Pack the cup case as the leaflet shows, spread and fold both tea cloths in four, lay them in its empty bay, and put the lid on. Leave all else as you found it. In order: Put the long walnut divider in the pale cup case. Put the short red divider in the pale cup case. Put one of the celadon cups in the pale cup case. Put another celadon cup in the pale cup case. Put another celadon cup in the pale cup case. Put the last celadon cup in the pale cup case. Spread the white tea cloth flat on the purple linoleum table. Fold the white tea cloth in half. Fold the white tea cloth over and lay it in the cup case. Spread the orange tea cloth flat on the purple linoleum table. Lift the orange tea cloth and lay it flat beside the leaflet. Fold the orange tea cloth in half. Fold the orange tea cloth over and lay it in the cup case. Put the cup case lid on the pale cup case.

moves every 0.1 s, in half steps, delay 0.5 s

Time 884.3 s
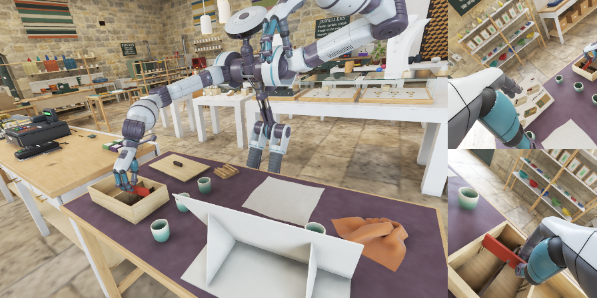C523 R386622459498600498465498406000t522546653i529568654m506565654e398551598 L541506442501600501569499573119t521514652i530370654m506370654e661487500

R499536498
R502524499e505506495
hold
hold
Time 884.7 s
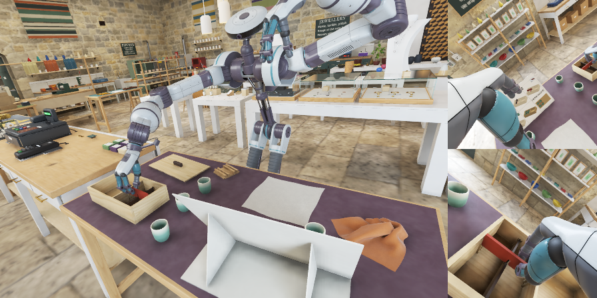C523 R387628460498600498453497412000t522546653i529568654m506565654e398553598 L541506442501600501569499573119t521514652i530370654m506370654e661487500

hold
hold
hold
L501502498
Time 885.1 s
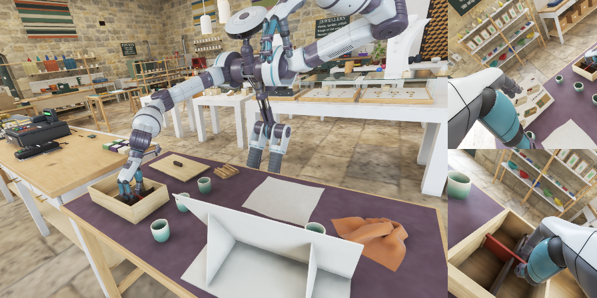C523 R387635460498600498453497412000t522546653i529568654m506565654e400557597 L541506442501600501569499573119t521514652i530370654m506370654e661487500

L505506495501498502500
L508510490502496501500
Rt500520492 L508516485503494503500e506516498
L512522482503494503500e508518500
L513528480505492505500e510526499
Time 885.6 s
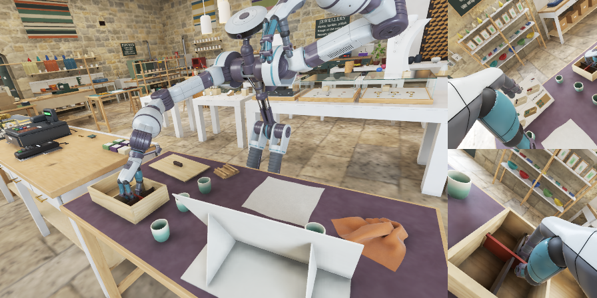C523 R387635460498600498453497412000t522546653i529568654m506565654e400557597 L541506442501600501569499573119t521514652i530370654m506370654e661487500

L516530477505492505500e510530497
L515538473505490505500e509536494
L515540471506490507500e509538494
L512548470508490506500e511544493
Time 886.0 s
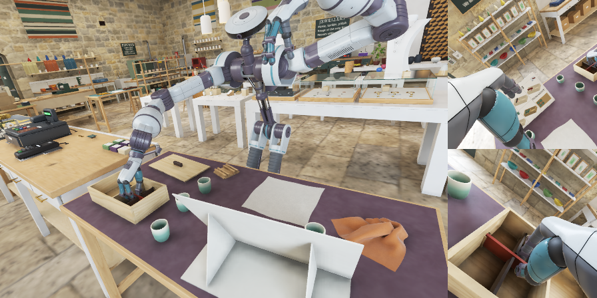C523 R387635460498600498453497412000t522546653i529568654m506565654e400557597 L543508440499600502567499574119t521514652i530370654m506370654e662489500

L511554470508488506500e508548492
L507560471508488508500e505556488
L502566470508488508500
L498570471508490508500e495558483
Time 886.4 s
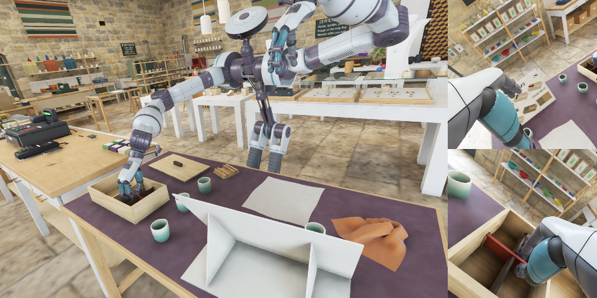C523 R387635460498600498453497412000t522546653i529568654m506565654e400557597 L545514436496600505563499578119t521514652i530370654m506370654e663495499

L490576472510490506500e493558481
L481580476510490508500e488562478
L471584479510490506500
L462580481510492506500
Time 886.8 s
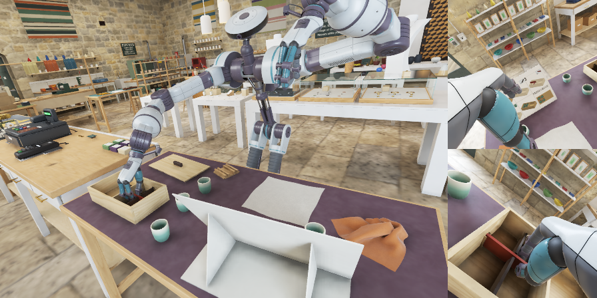C523 R387635460498600498453497412000t522546652i529568654m506565654e400557597 L547525430490599511556497583119t521514652i530370654m506370654e665505497

L455586485512494505500e471562469
L445586490510496506500e464558468
L434582495507496504500e460552467
L426584502507496502500e453552465
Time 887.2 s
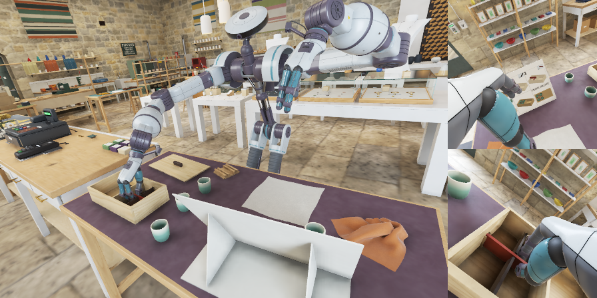C523 R387635460498600498453497412000t522546652i529568654m506565654e400557597 L545540425483597517550493586119t521514652i530370654m506370654e664518493

L416578504507498502500e446548463
L409574510506500500500e442544462
L405570516504502499500e438536461
L402564521502504499500e436528462
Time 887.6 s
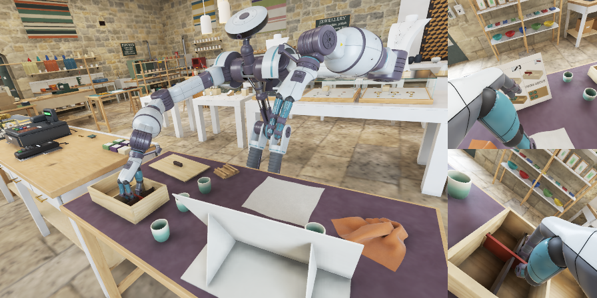C523 R387635460498600498453497412000t522546653i529568654m506565654e400557597 L536557422479595524547488588119t521514652i530370654m506370654e658531487

L399560526502504499500e432522463
L398554528499504498500e425518462
L396548530497506497500e423510463
Rt499520493m500491495 L399546534495506495500e424504465
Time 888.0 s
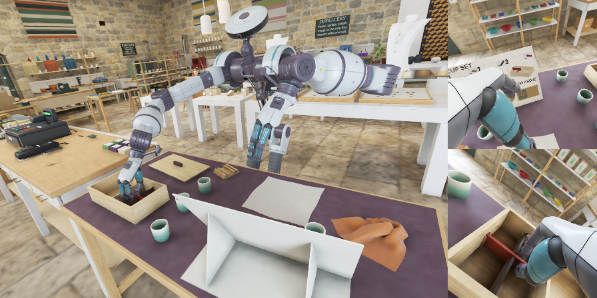C523 R387635460498600498453497412000t522546652i529568654m506565654e400557597 L519573424477593529546484587119t521514652i530370654m506370654e646541480

L404538535495506495500e423496467
L408532536493506496500e426490471
L414528534490508494500e426484473
L418526535490508494500e427480476
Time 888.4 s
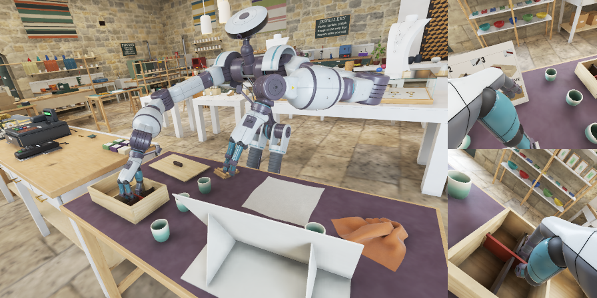C523 R387635460498600498453497412000t522546653i529568654m506565654e400557597 L499585429479593531548482586119t521514652i530370654m506370654e632546472

L424522533490508494500e428476478
L431518529488506495500e433472481
L439518527488506493500e436470484
L444512522486506494500e441468487
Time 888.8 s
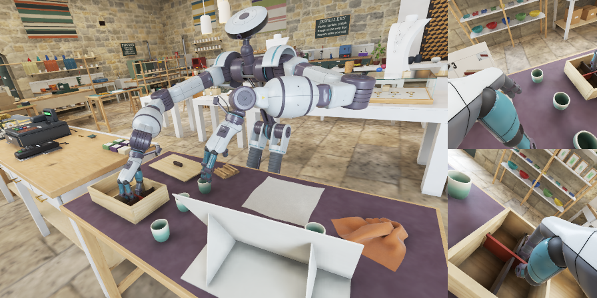C523 R387635460498600498453497412000t521546653i529568654m506565654e400557597 L480594436484594529551483584119t521514652i530370654m506370654e616546465

L449510518486506495500e441466489
L457512518488506495500e448468491
L462504514488506495500e453466494
L466502511488506495500e455466496
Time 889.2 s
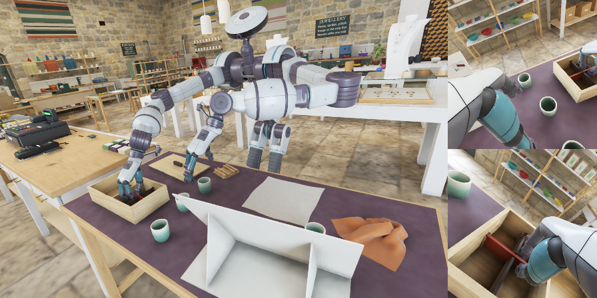C523 R387635460498600498453497412000t521546653i529567654m506565654e400557597 L464599443490597523555487582119t521514652i530370654m506370654e601541461

L471504508488504495500e460470497
L477504506489504497500e466474499
L480502503489502497500e473474499
L484500502491502498500e477476500
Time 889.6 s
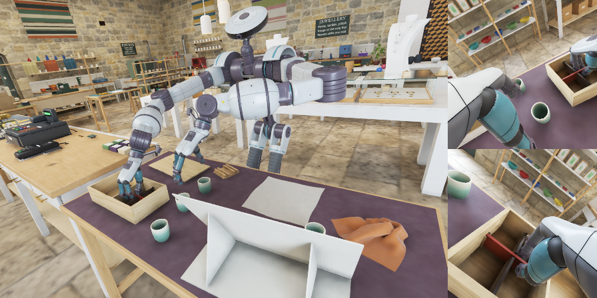C523 R387635460498600498453497412000t521546653i529568654m506565654e400557597 L454602447495599514558492581119t521514652i530370654m506370654e589535459

L488502501493502498500e479484499
L490498501496502499500e484486500
L494500500498502499500e490490501
hold
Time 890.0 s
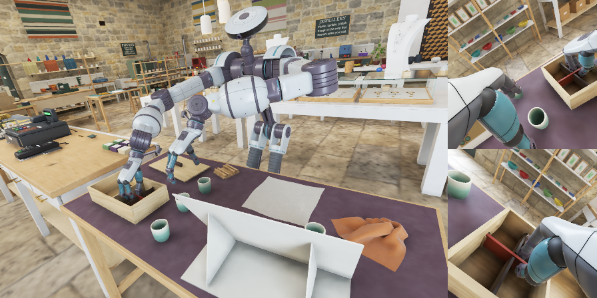C523 R387635460498600498453497412000t521546653i529568654m506565654e400557597 L449602449498600507560496580119t521514652i530370654m506370654e580528458

hold
hold
hold
Rt499519493
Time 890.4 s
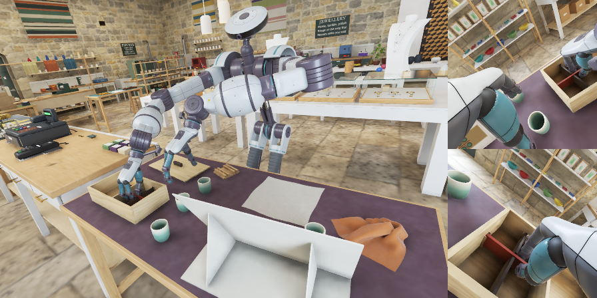C523 R387635460498600498453497412000t521546653i528567654m506565654e400557597 L446602449500600501562500579119t521514652i530370654m506370654e576524458

Rt499509497i501494498m501496498
Rt500499500i500501500m500500501
Rm500501500
Ri499501500
Rt500499500m500501499
Ri500501500m500502500
Rt500495500i500506500m500506500
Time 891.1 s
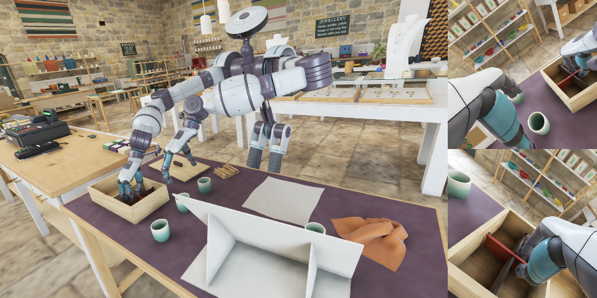C523 R387635460498600498453497412001t521546653i529568654m506566654e400557597 L445602449500600500562500578119t521514652i530370654m506370654e576524459

Rt500491500i501511500m500512501
Rm500511500
Rt500496500i501505500
Rm500503500
hold
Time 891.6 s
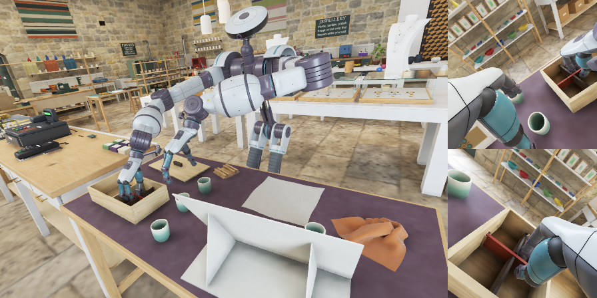C523 R387635460498600498453497412005t521543653i528570654m506567654e400557597 L445602449500600500562500578119t521514652i530370654m506370654e576524459

R500484500 L500520500t500497501i500503501m500504500
R500458500 L500550500t500493501i500507501m500507500
R498428501 L500574500t500490501i500510501m500510500e487532499
R501414504502500499500 L500578500t500489500i500510500m500511500e485532500
